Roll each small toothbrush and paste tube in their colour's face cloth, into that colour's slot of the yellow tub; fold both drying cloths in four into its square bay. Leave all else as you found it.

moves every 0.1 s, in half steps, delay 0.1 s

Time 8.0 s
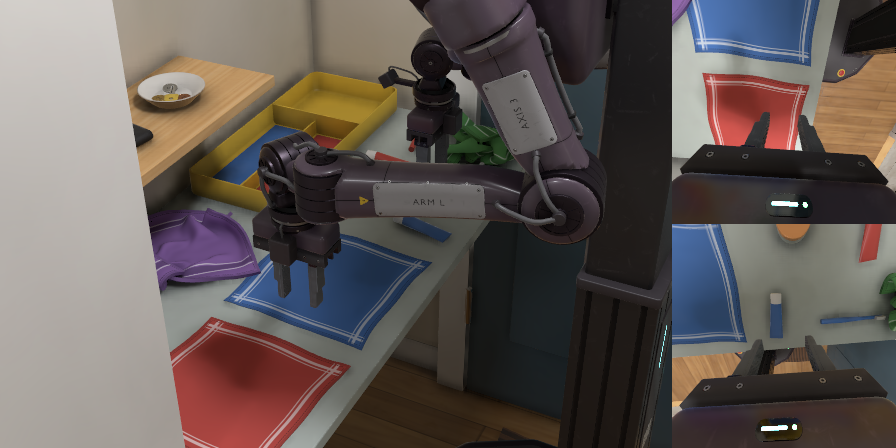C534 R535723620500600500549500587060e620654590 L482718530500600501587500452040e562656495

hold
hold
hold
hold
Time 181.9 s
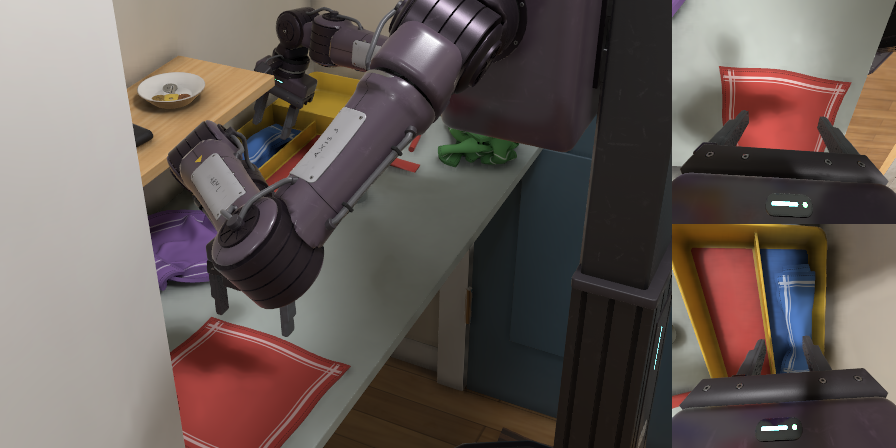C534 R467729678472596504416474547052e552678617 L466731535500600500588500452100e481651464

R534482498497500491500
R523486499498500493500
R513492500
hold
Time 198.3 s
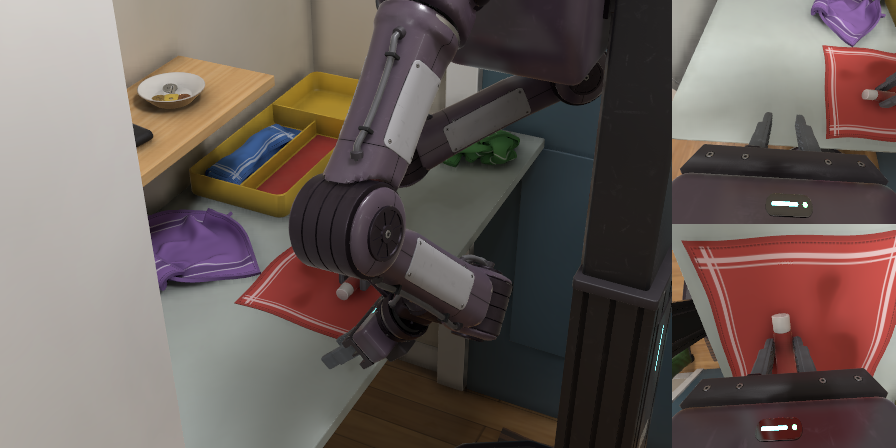C534 R503749579500600500413500549027e586663594 L495735522438571534549500587033e501637456

hold
hold
hold
hold
hold
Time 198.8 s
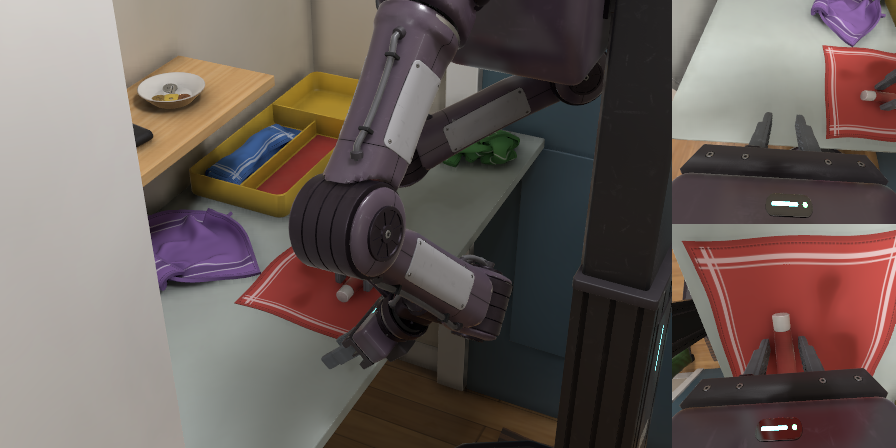C534 R503749579500600500413500549040e586663594 L495735522438571534549500587033e501637456

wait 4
R502474501
R501448503
R506432514
R511428531500498500500
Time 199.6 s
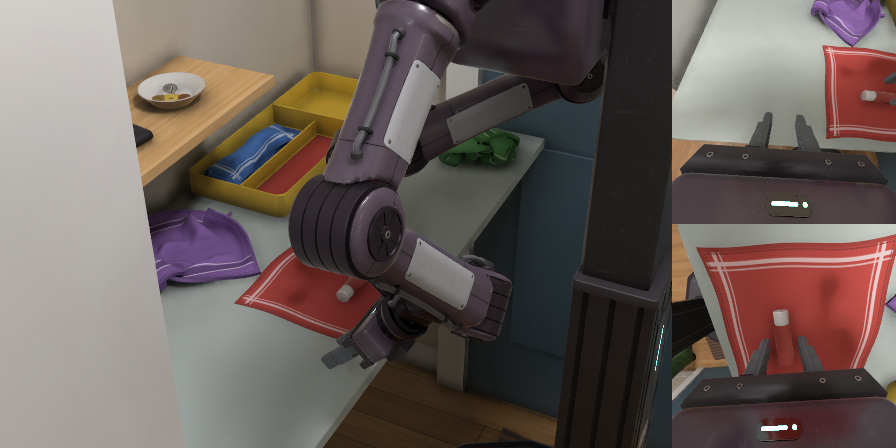C534 R503739580499600500413500549040e588664598 L494735522438571534549500587033e501637456

R520452558500496500500 L502498501
R525482581500496500500
R528496592500496500500
R528498592500496500500
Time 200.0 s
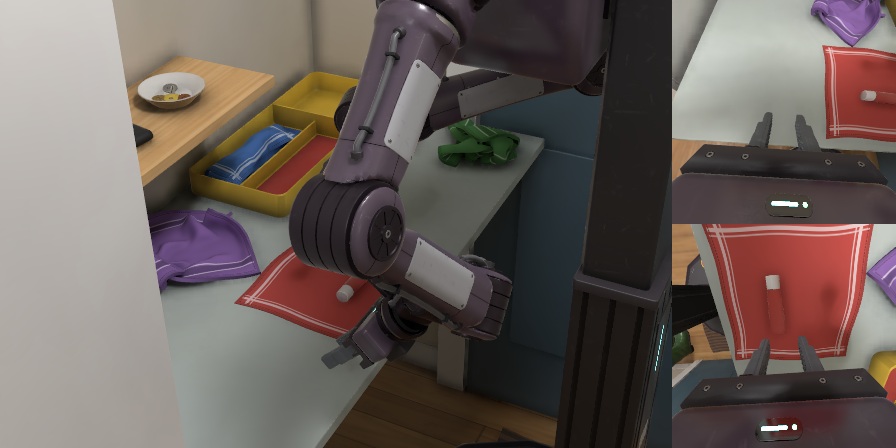C534 R507733596499600499411500546040e596663602 L494735522438571534549500587033e501637456

R528500592500496500500
R528500592500496500500
R528500592503494499500
R526500592502494501500
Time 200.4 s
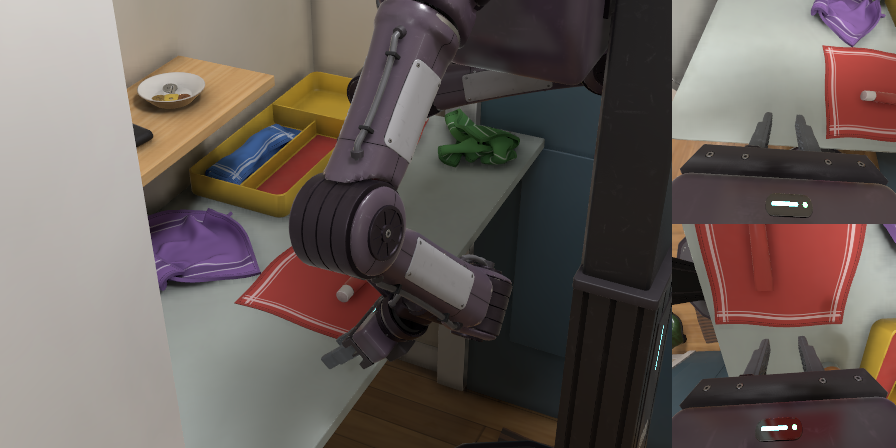C534 R513733617500600500410500543040e600662599 L494735522438571534549500587033e501637456

R529500590500496500500
R529500590500496500500
R526500592502496501500
R526500592502496501500
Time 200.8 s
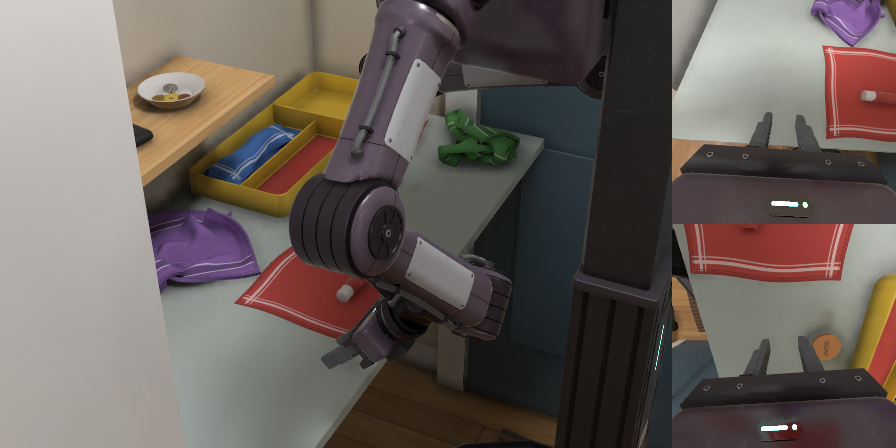C534 R519733637500600500408500539040e598662596 L494735522438571534549500587033e501637456

R528498592500496500500
R528498592500496500500
R527500590500496500500
R529500590500496500500
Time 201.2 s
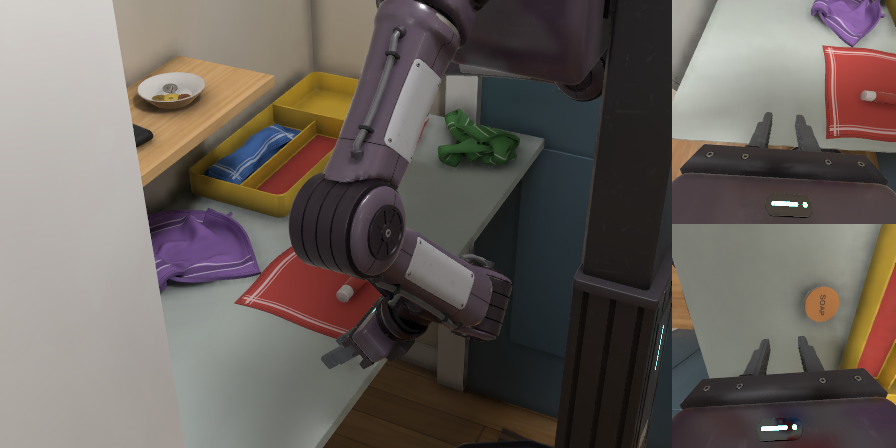C534 R524733657500600499407500536040e591663598 L494735522438571534549500587033e501637456

R529498590502496501500
R528500592502496501500
R528504592500496500500e466502544
R526512585500496500500e468498549
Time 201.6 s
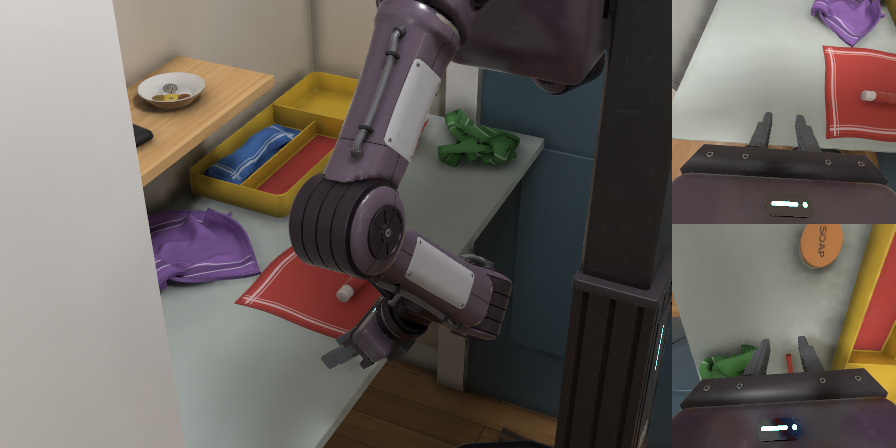C534 R530734678499600499406500533040e583664606 L495735522438571534549500587033e501637456

R521530567e479496548
R518546550503498499500e487494542
R514546529e492496531
R507534517
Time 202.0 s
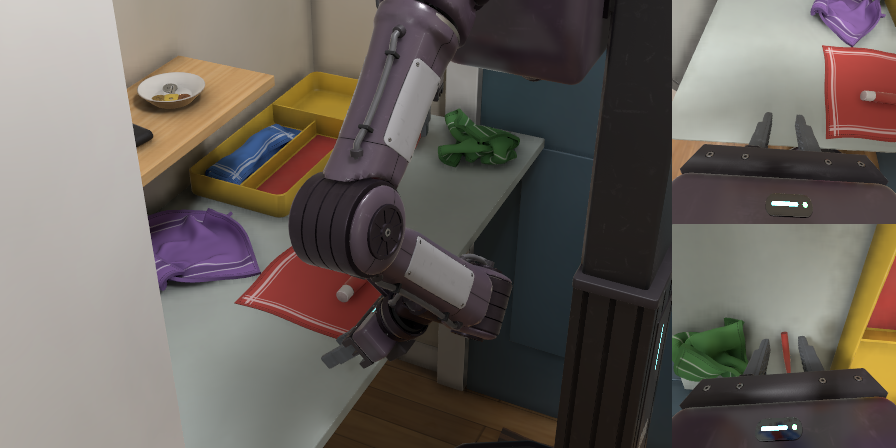C534 R534742690500600499405500532040e579663615 L495735522438571534549500587033e501637456

R505518506
hold
R503500499
hold
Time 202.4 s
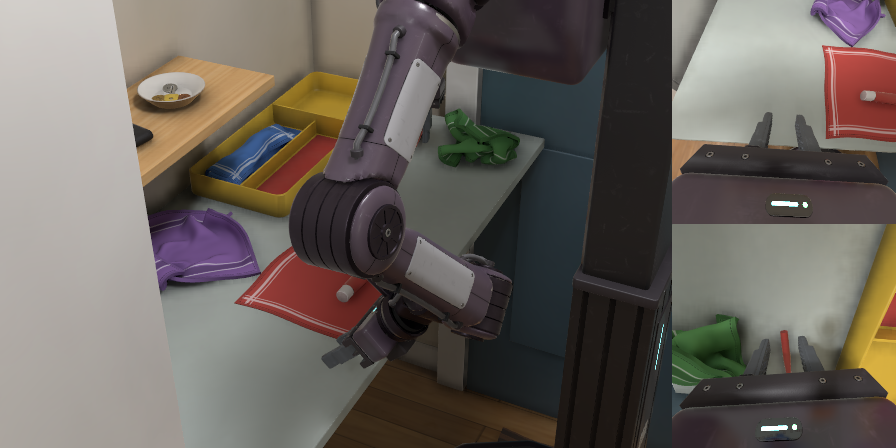C534 R534745690500600500405500532040e579663617 L495735522438571534549500587033e501637456

hold
R502508501
R502518501
R501522498
R501522498
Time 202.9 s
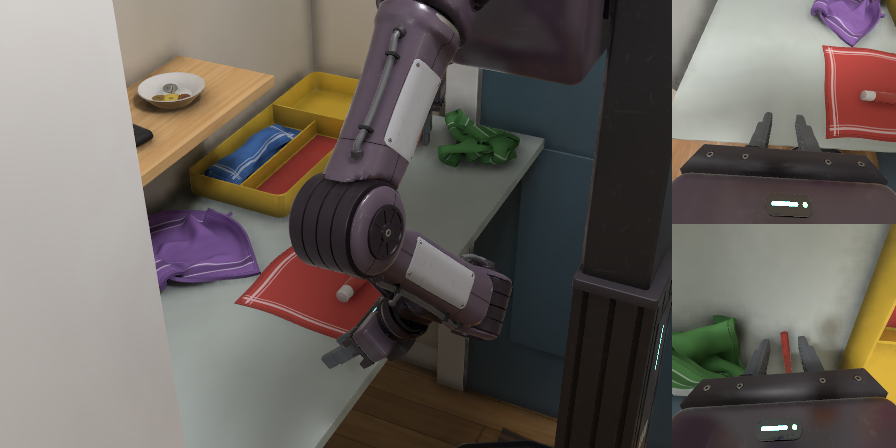C534 R534748691500600500405500532040e579663618 L495735522438571534549500587033e501637456

R501512498
hold
hold
R503500499
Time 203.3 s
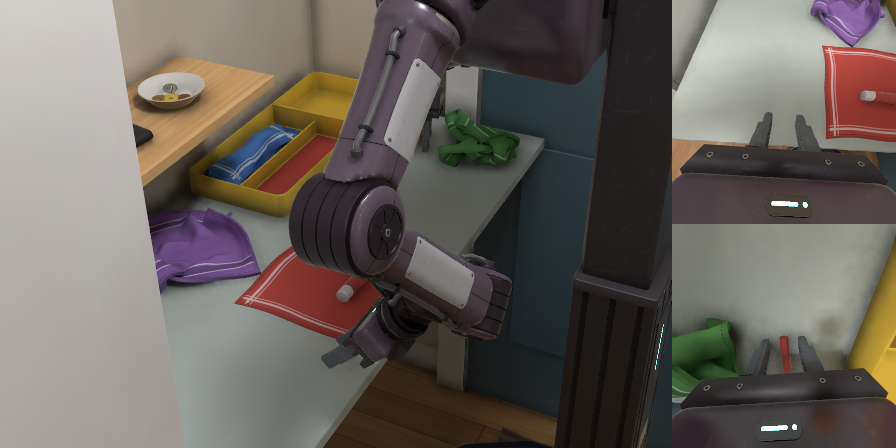C534 R534750690500600500405500532040e578663619 L495735522438571534549500587033e501637456

R503500499499500502496
hold
R500498500500500500500
R500498500500500500496
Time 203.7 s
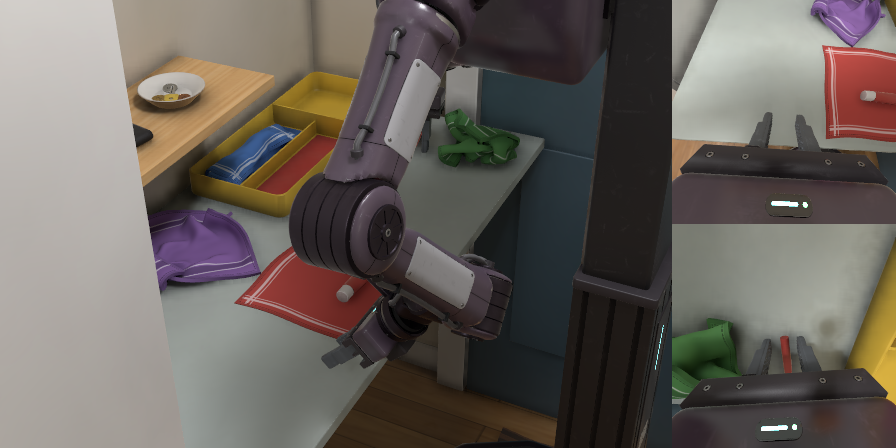C534 R534750690500600500405500532036e578663618 L495735522438571534549500587033e501637456

hold
R503500499500500500496
hold
R503498499500500500496
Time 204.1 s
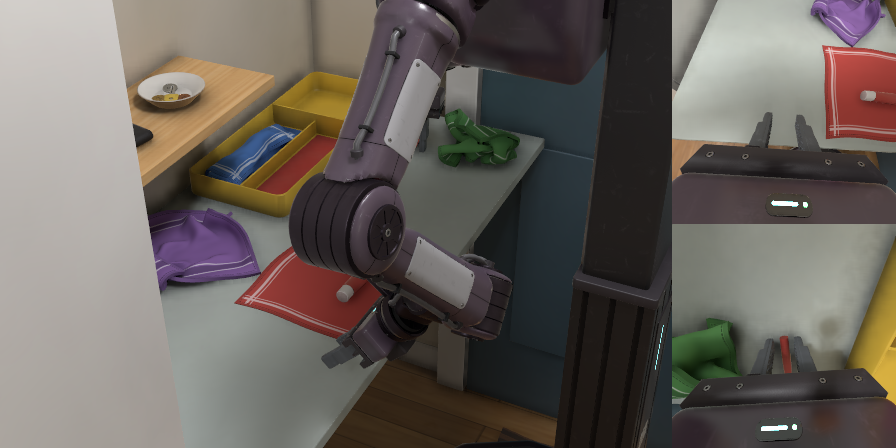C534 R534750690500600500405500532028e578662618 L495735522438571534549500587033e501637456

R500498500
R500500500500500500496
hold
R503498499500500500496
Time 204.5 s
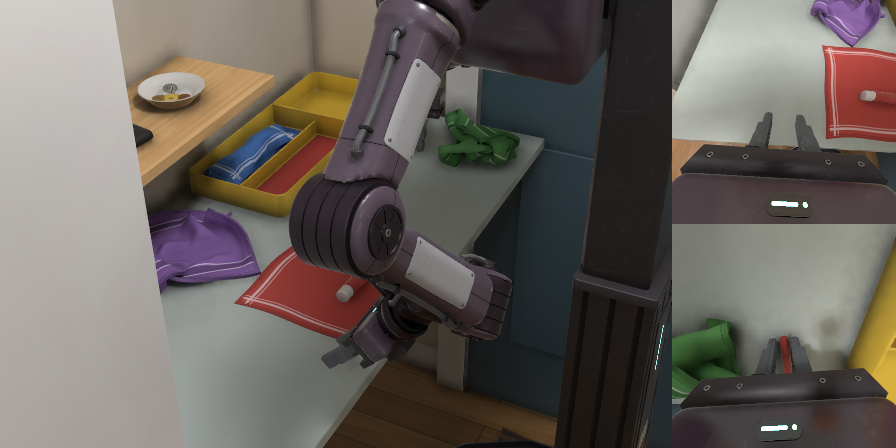C534 R534750691500600500405500532020e578662619 L495735522438571534549500587033e501637456

hold
R501498498500500500496
hold
R500500500500500500497
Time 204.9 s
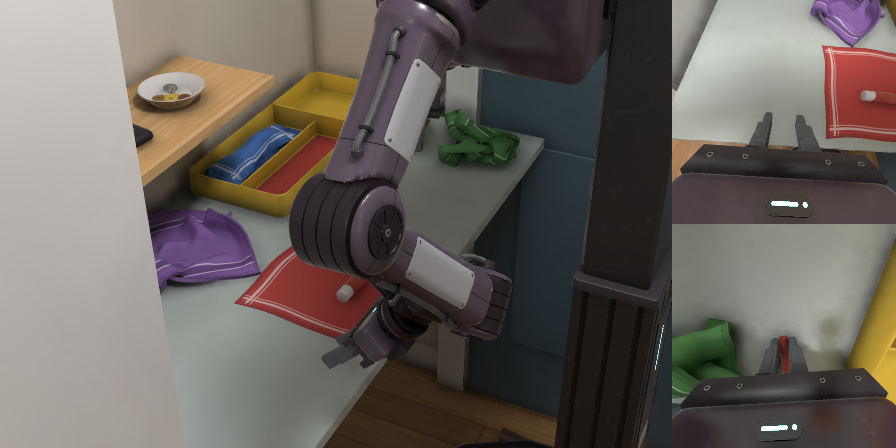C534 R534750690500600499405500532014e578662619 L495735522438571534549500587033e501637456

R502500501
R502498501500500500497
R503498499500500500497
R503500499502500501497
R501500498502500501497
R501498498500500500497
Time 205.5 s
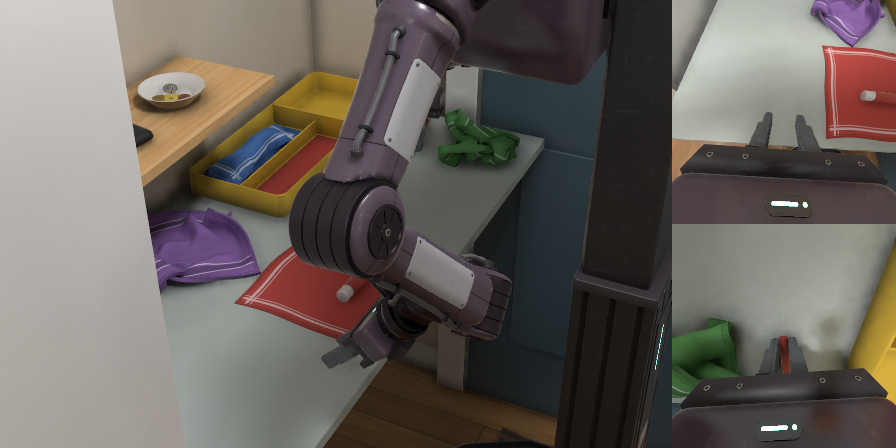C534 R534750690500600500405500532013e578663618 L495735522438571534549500587033e501637456

R502500501500500500497
R502496501500500500497
R501476498500500500506
R499452496
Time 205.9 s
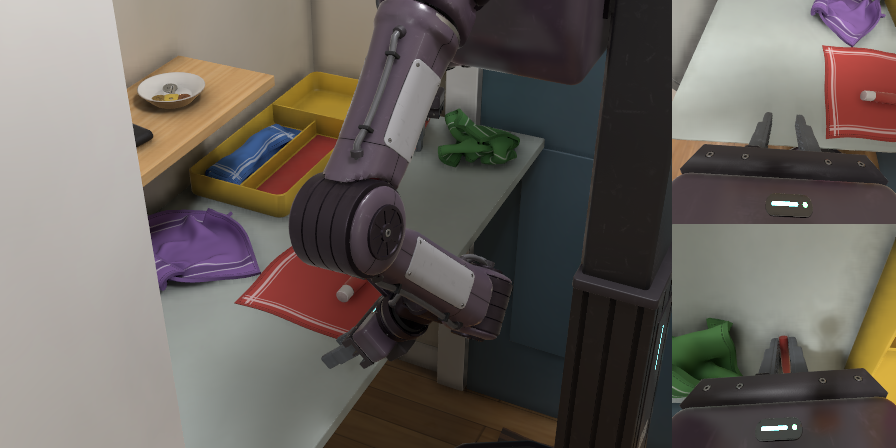C534 R534749690500600500405500532013e579663618 L495735522438571534549500587033e501637456

R499430489
R496420478
R489436453498502499500
R482460430
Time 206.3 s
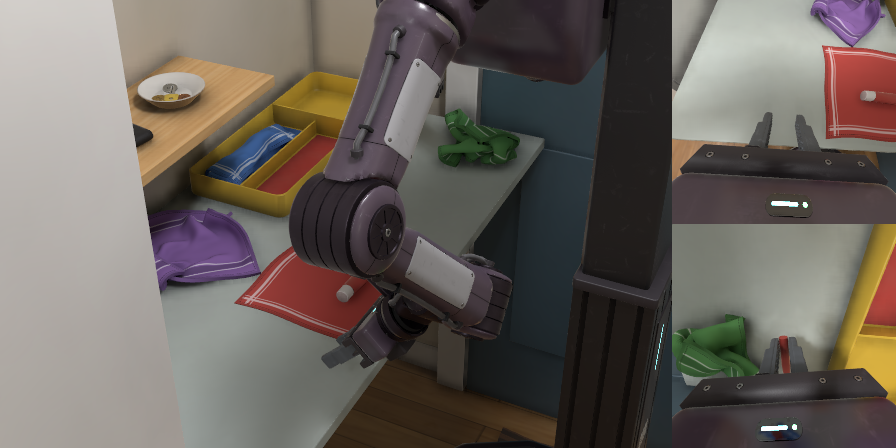C534 R533734687500600501405499532013e582664610 L495735522438571534549500587033e501637456

R478482416500504500500
R478496409
R480500410499504502500
R480502410497504501500
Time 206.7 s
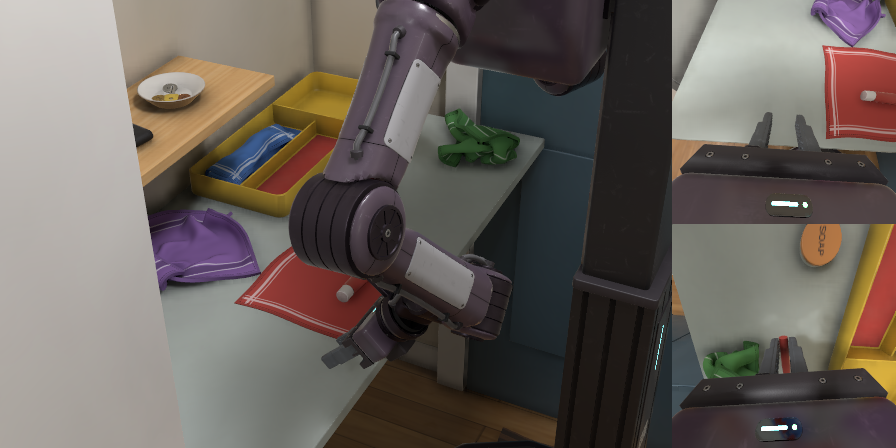C534 R528731668500600501406500534013e589664600 L494735522438571534549500587033e501637456

R477502411498504499500
R477502411500504500500
R479502412500504500500
R479500412500504500500
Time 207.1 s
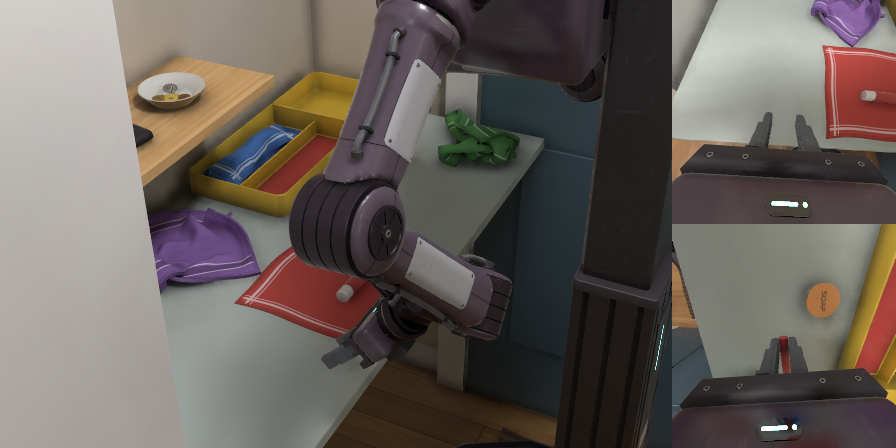C534 R523731648500600500407500538013e597663596 L494735522438571534549500587033e501637456

R479500412
R479502412497504501500
R477502411497504501500
R477502411500504500500
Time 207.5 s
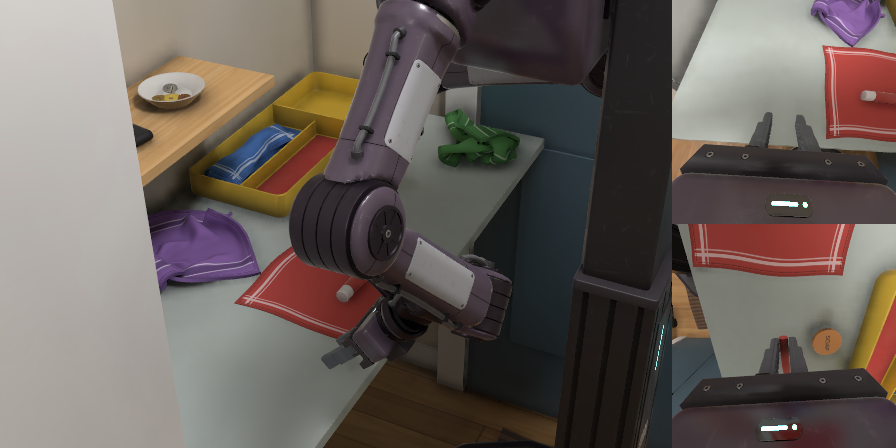C534 R518731628499600500409500541013e602662597 L495735522438571534549500587033e501637456

R479500412500504500500
R479500412
R479500412498504499500
R479500412e475506507
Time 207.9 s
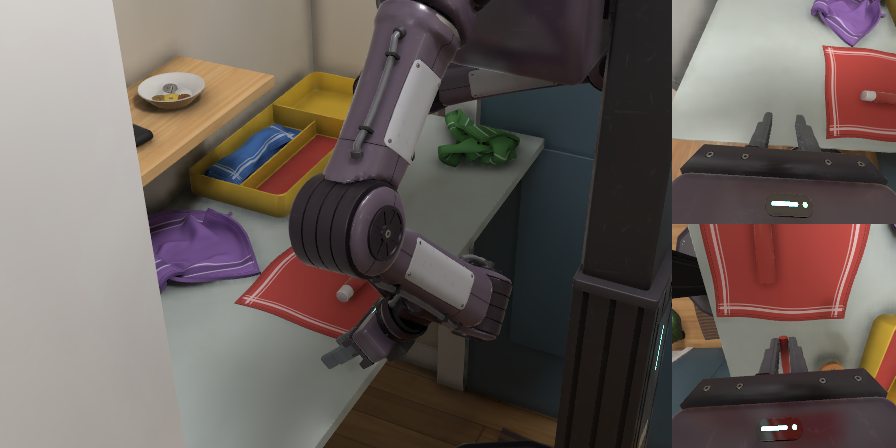C534 R513732608500600500410500543013e601662602 L494735522438571534549500587033e501637456

R479500412499504502500
R477500411499504502500
R478500414500504500500
R479500412
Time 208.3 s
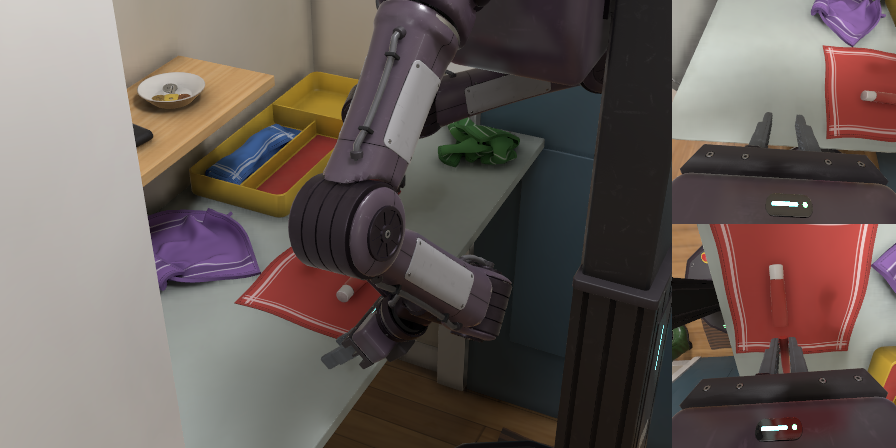C534 R507732588499600500411499546013e593664603 L494735522438571534549500587033e501637456

R479504412500504500500
R478508416
R480524429497502501500
R485538447497502501500
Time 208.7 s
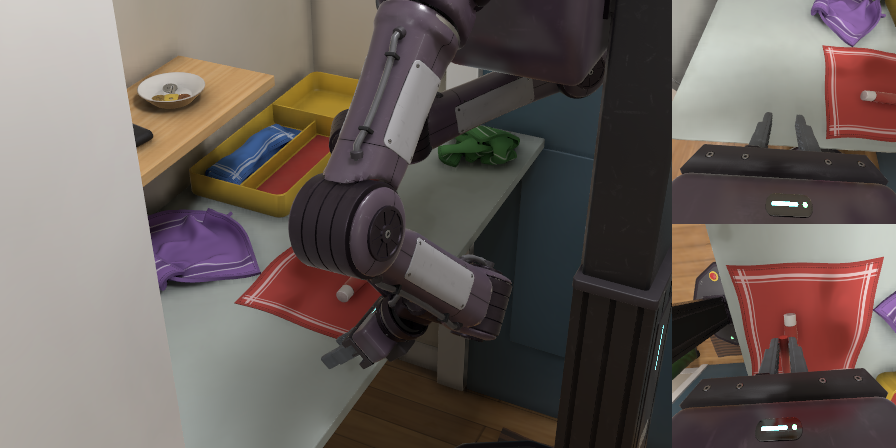C534 R502734569500600500412500548013e584664598 L494735522438571534549500587033e501637456

R489540467
R495532484
R500518494
hold
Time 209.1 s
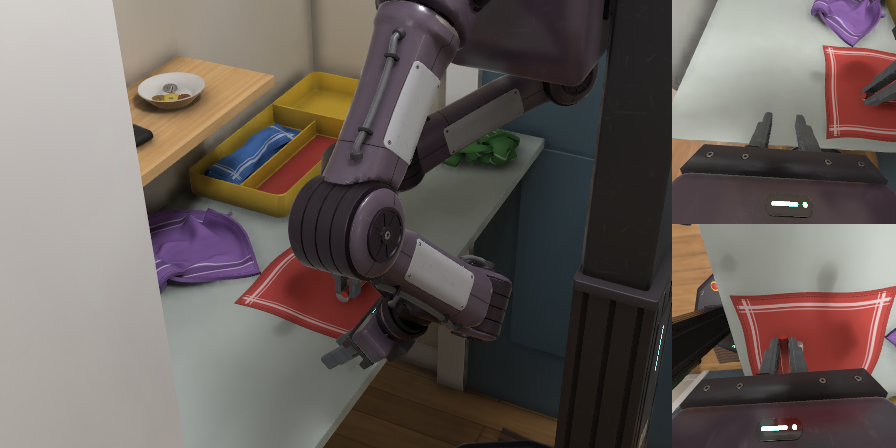C534 R500742563500600500413500549013e580663593 L494735522438571534549500587033e501637456

hold
R501510503
R502524501
R502528501
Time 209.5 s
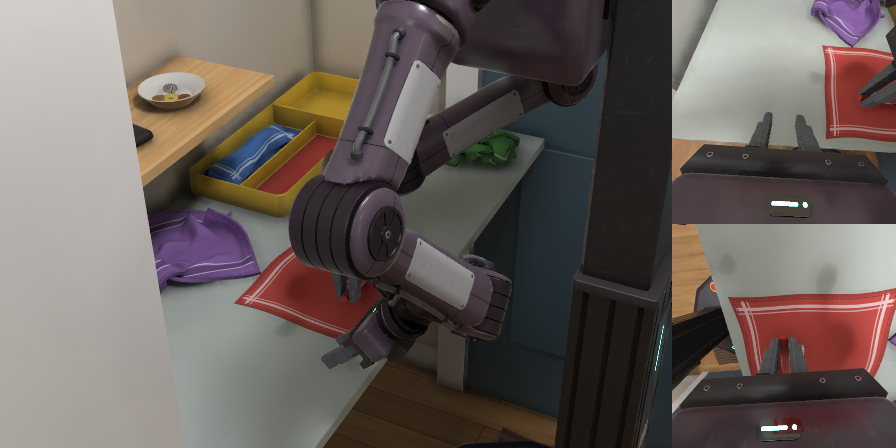C534 R500744563500600500413500549013e580663592 L495735522438571534549500587033e501637456

R502526501
R502514501
hold
hold
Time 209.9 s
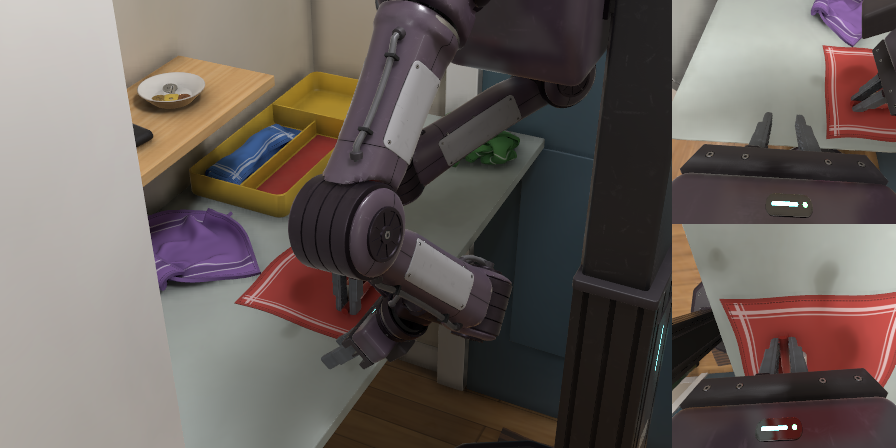C534 R500749563499600500413500549013e579663591 L494735522438571534549500587033e501637456

R504500501500500500516
hold
hold
hold
hold
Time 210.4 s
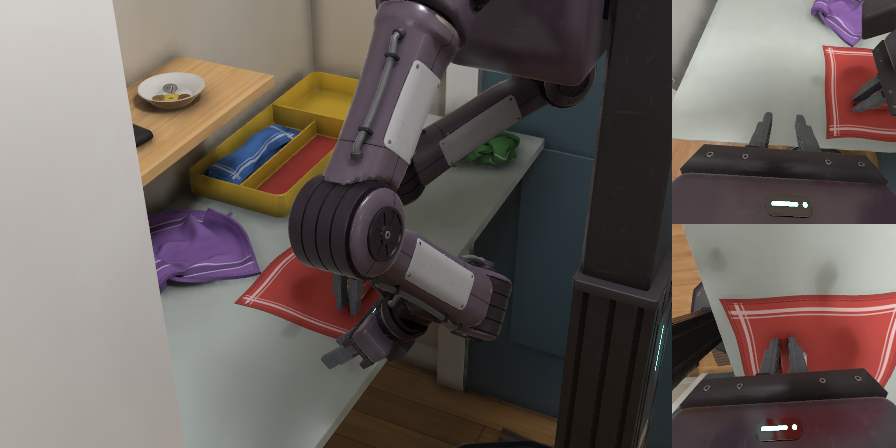C534 R500749563500600500413500549023e579663591 L494735522438571534549500587033e501637456

hold
hold
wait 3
R502476501500500500504
R504452501500502500500
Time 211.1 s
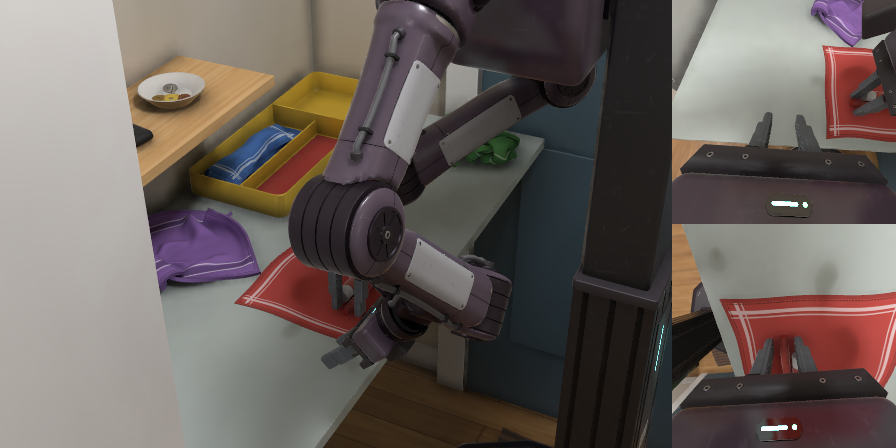C534 R500747563500600500413500549029e580663592 L494735522438571534549500587033e501637456

R510444507500512506500
R518450516500522513500
R523466520500526515500
R525486520500528515500
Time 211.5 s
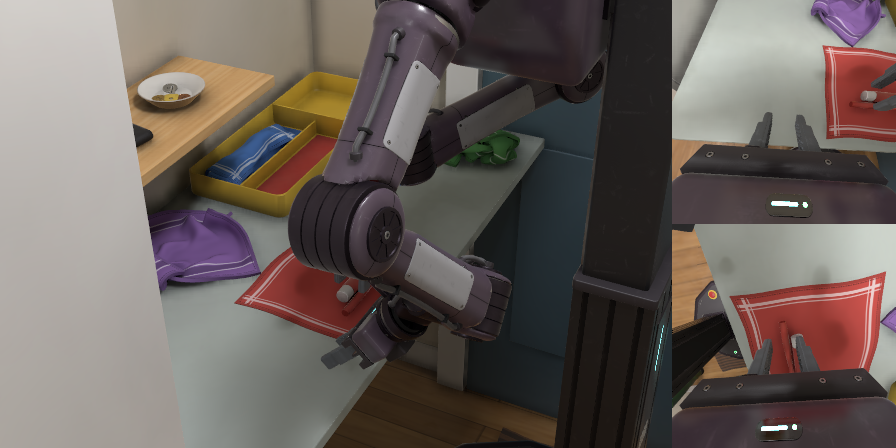C534 R503737566492600500420494560033e588664598 L494735522438571534549500587033e501637456

R523496522499530516500
R523498522499532516500
R523498522499530516500
R523498522499530516500
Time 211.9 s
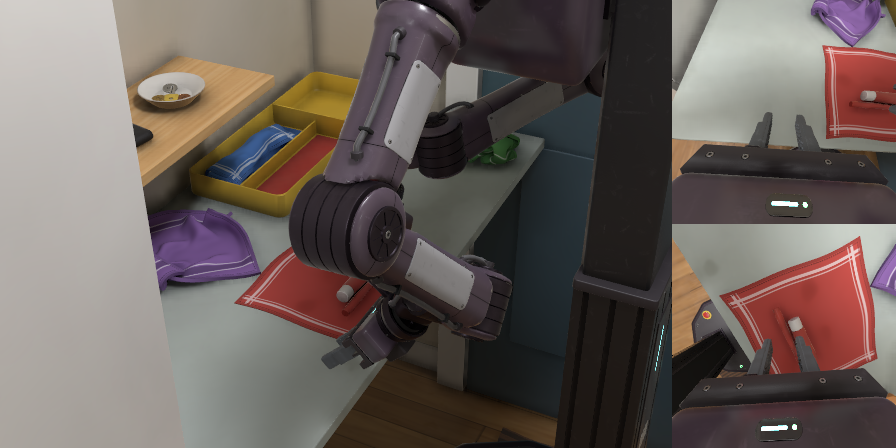C534 R508736570480598502438486577033e598663599 L494735522438571534549500587033e501637456

R524500524499530516500
R524500524499530516500
R524498524499530516500
R525498522499530516500
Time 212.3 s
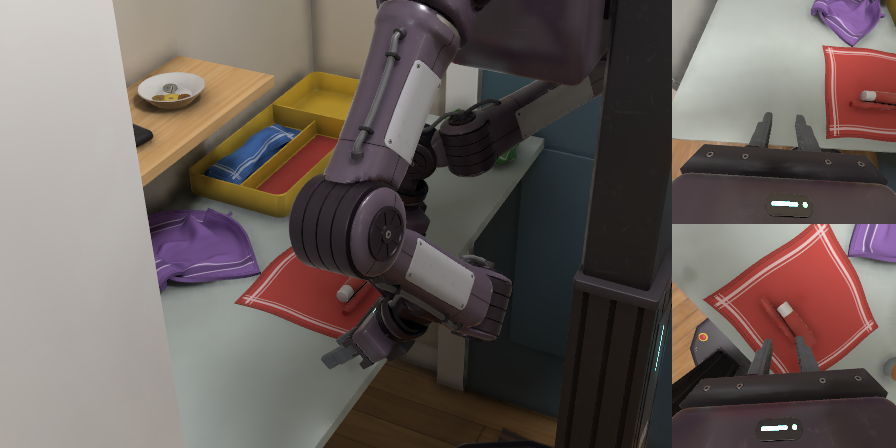C534 R512736575469595507460480589033e608660599 L494735522438571534549500587033e501637456

R525498522499530516500
R524498524499530516500
R524498524499530516500
R525500522499530516500 L503500503
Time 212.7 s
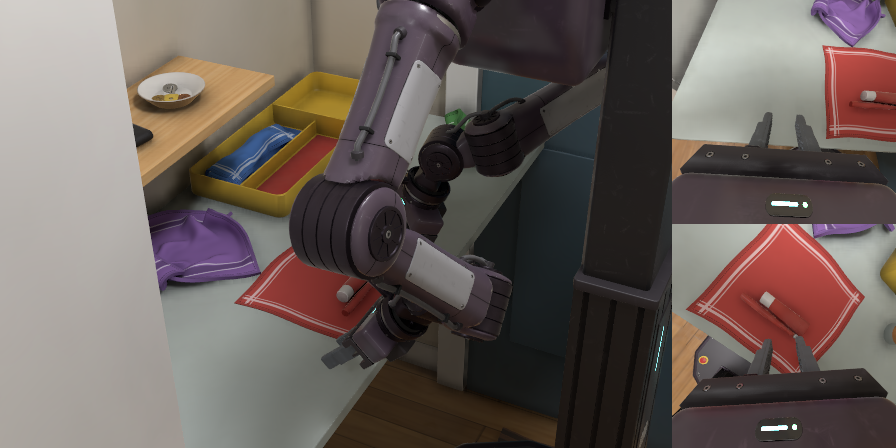C534 R517735580460590515484478596033e616657597 L494735522438571534549500587033e501637456

R525502520499530516500 L509504513
R525504520499530518500 L515506526
R526508518497530518500 L523508541
R526510516494528519500 L529510549e515536534
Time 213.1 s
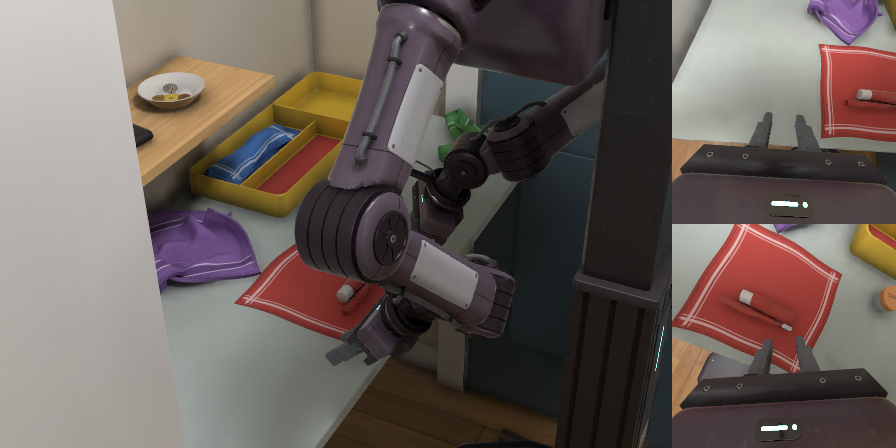C534 R523737585453585523510479597033e622653595 L497737527438571534549500587033e504641459

R525514514494526521500 L528512551
R524518510494526521500 L528512553
R525520508491526522500 L530514551
R524522505491524522500 L528516551
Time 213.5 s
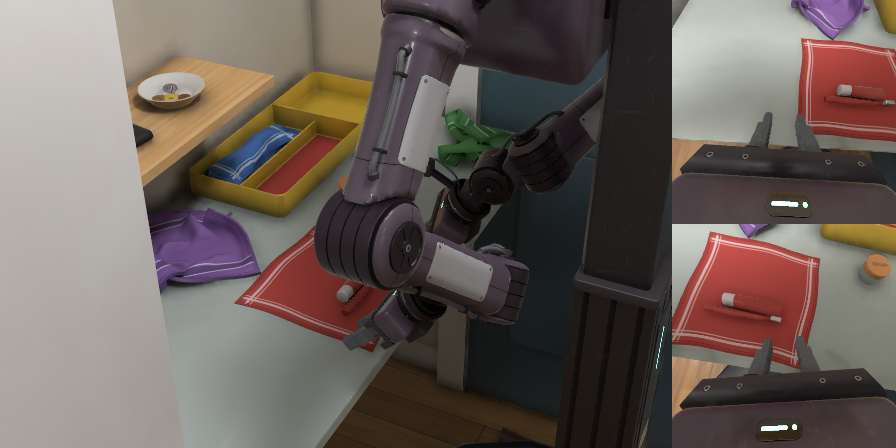C534 R528740587445578529532488594033e627650594 L504740538438571534549500587033e508649467

R522522505494520521500 L524518545
R520518504494518519500 L520520536
R515514505493516515500 L515520526
R510510503495510509500 L511516518e508512521
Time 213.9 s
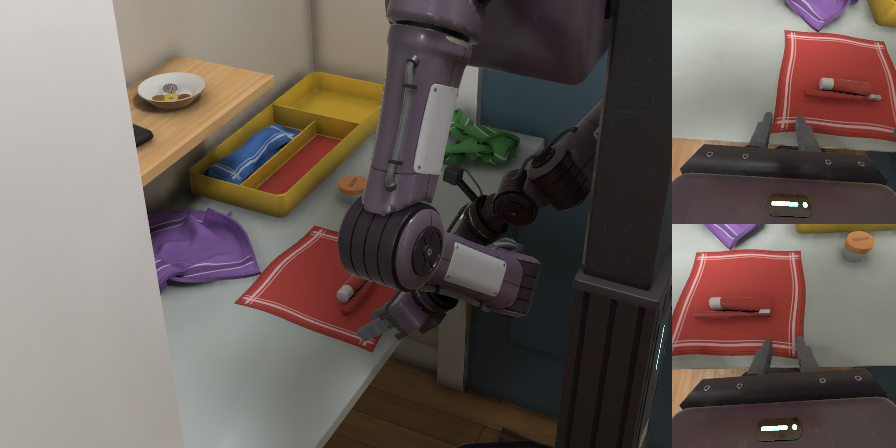C534 R532745588439572533547499588033e627649591 L508744546438571534549500587033e513655473

R506504502498504506500 L506510508e500506513
R504502501499502502500
hold
hold
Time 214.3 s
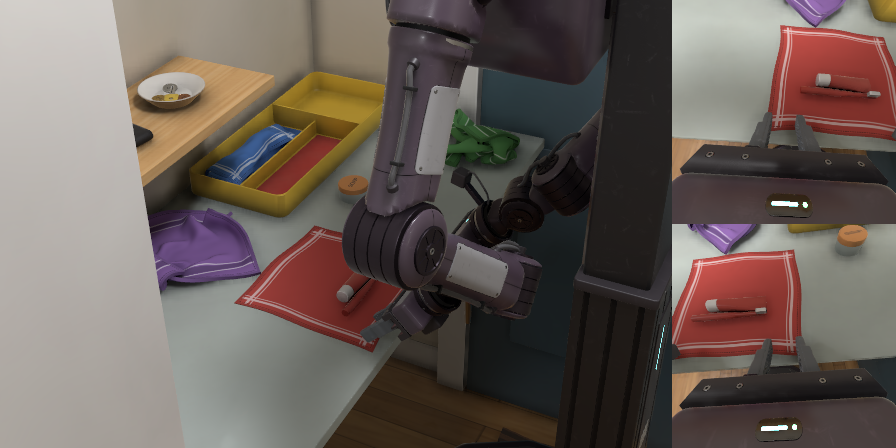C534 R533745588438571534549501587033e627649591 L508746547438571534549500587033e513655475

hold
hold
R497500501 L500500500
hold
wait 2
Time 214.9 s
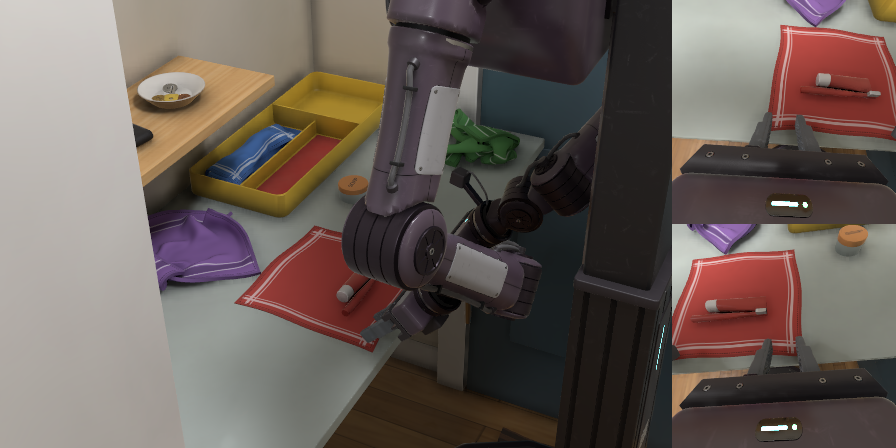C534 R532745588438571534549501587033e627649591 L508746547438571534549500587033e513655475

R500506500 L499506502
R498512499 L499512502
R498514499 L501514504
R498512499 L501512504
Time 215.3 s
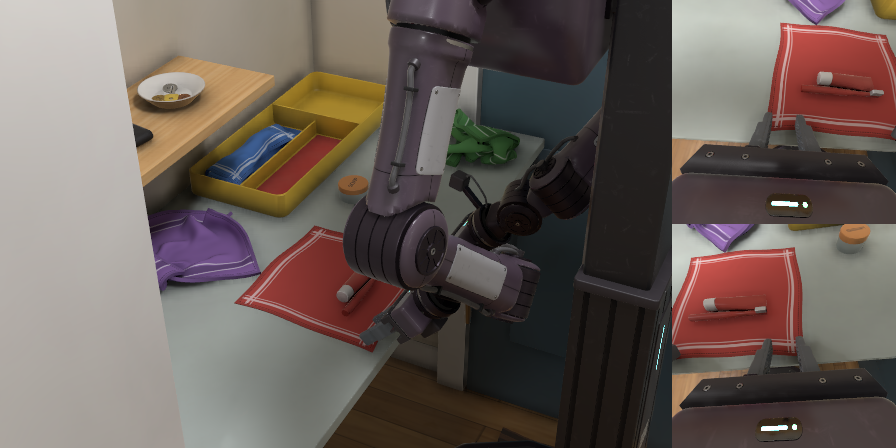C534 R532748588438570534549501587033e626650590 L508748548438571534549500587033e514656476

R498508499
L500502500
hold
hold
R502502501500500500496 L500502500500500500496
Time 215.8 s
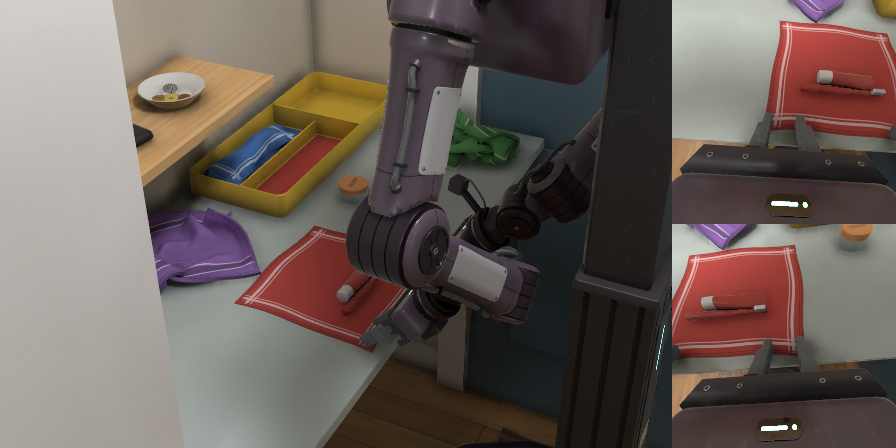C534 R532748588438570535549500587033e625651590 L508748548438570535549500587033e514656476

hold
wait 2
R502502501499500497496
L500502500498500499496
R502502501500500500496
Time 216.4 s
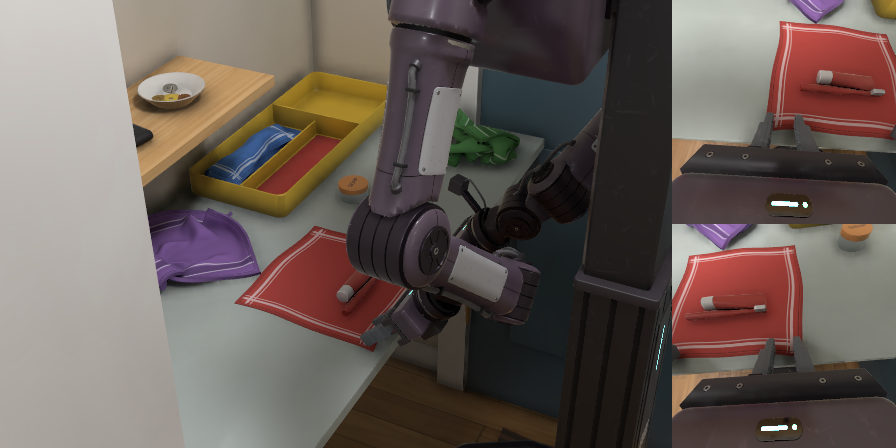C534 R532748588438571534549500587025e625651590 L508748548438570535549500587025e515656476

L500502500500500500496
R502502501500500500496
L501502498500500500496
R500502500498500499496
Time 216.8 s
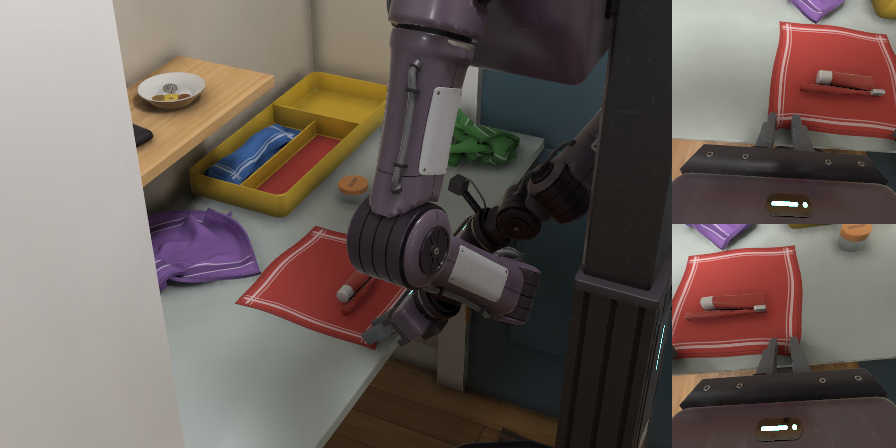C534 R532748588438570535549500587018e625651590 L508748548438570535549500587018e515656476

L500502500498500499496
R502502501501498498496
L500502500499500497496
R502502501500500500497
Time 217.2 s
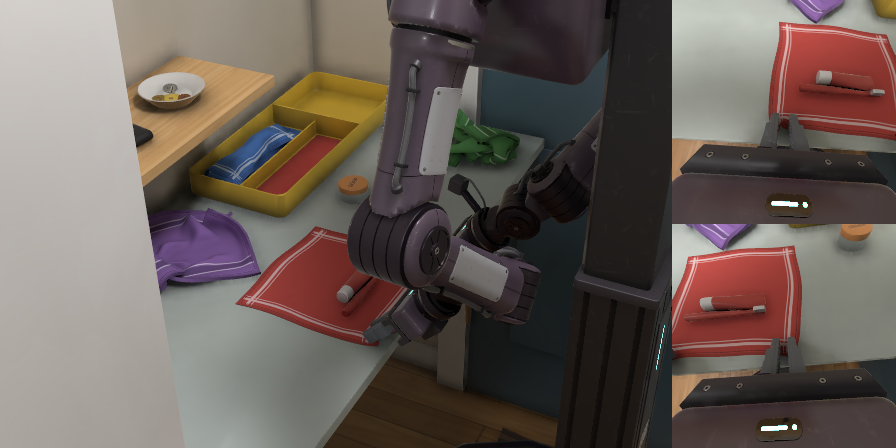C534 R532748588438570534549500587010e625651590 L508748548438570535549500587010e515656476

L499502497500500500497
R502502501500500500497
L500502500500500500497
hold
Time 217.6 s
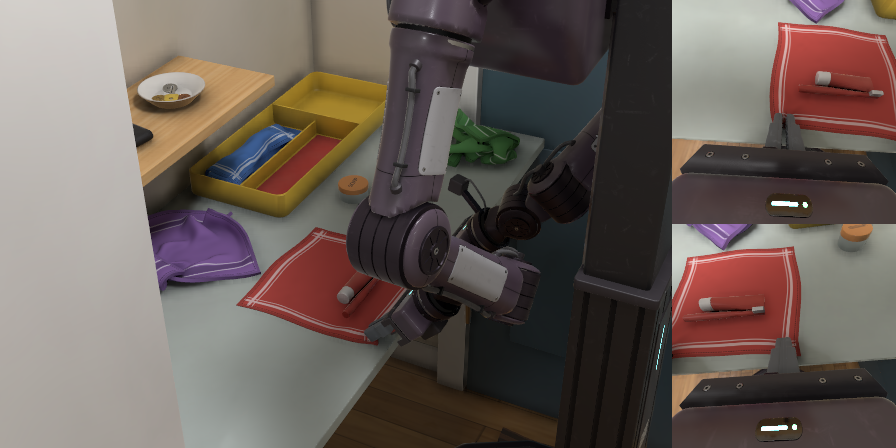C534 R532748588438570535549500587000e625651590 L508748548438570535549500587002e515656476

L501502498498500499500
R501502498 L500502500
hold
R499502497 L501502503500500500506
R499502496 L503502505
